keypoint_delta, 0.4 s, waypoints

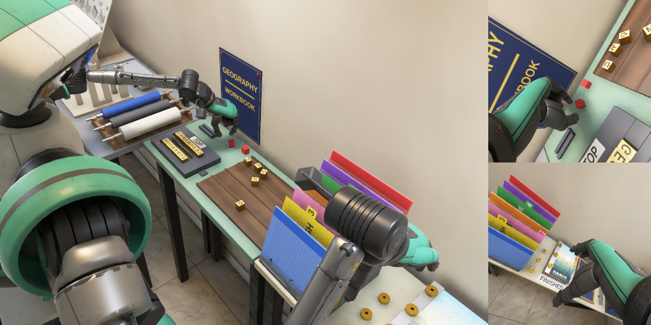R 198 493 337, 0 100 0, 82 0 58, 96, tips 15 -12 123, 21 106 124, 4 106 125, -13 107 122, -28 104 102. L -59 726 1019, -5 99 16, -97 -1 -23, 12, tips 15 -28 125, 15 -66 125, 7 -44 74, -10 -41 66, -21 -39 59. Base. Camera 1585, 0 64 77, 100 0 0

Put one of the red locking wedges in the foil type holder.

R500499500 L513515502506501505497501500t500500500i500500500m499500500r500500499l500500500 B500500500
